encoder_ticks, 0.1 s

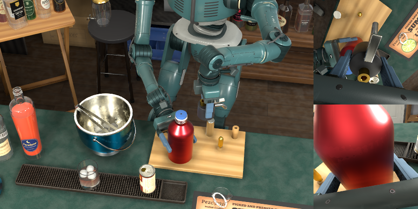R joints 26 -2 -35 75 -139 26 -28, 587 111 83, 66 71 -26, 73 -68 0, 90. L joints 92 26 -71 64 -97 108 157, 577 189 284, 0 -1 -100, 87 49 0, 55. Torso joints 372. Base. Camera 1748 482 1467, -67 -27 -70, -36 93 -1
2348,2022,1646,2899,467,2343,1725,90,3091,2341,1236,2774,943,3274,3830,55,372,0,0,2048

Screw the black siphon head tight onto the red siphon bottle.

2349,2022,1645,2898,469,2343,1725,84,3142,2259,1185,2695,980,3257,3881,46,372,0,0,2048
